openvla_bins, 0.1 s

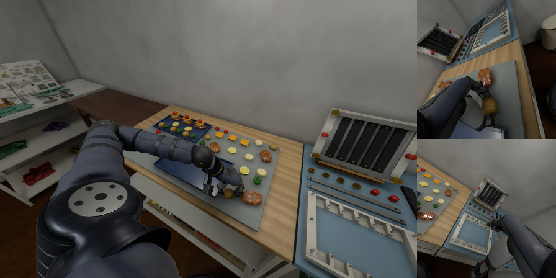R 301 128 144, 0 77 63, 65 -48 59, 96, tips 15 -12 123, 21 106 124, 4 106 125, -13 107 122, -28 104 102. L 84 216 572, 0 77 64, -100 0 -1, 36, tips 15 -19 124, 24 -70 125, 6 -71 125, -10 -40 64, -22 -39 58. Base. Camera 559, 0 -77 -63

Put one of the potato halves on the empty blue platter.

128 128 128 128 128 128 255 128 128 128 128 128 128 128 128 128 128 128 128 128 128 128 128 126 126 128 128 128 58 128 128 128 128 128 128 128 128 128 128 128 127 128 128 127 128 128 128
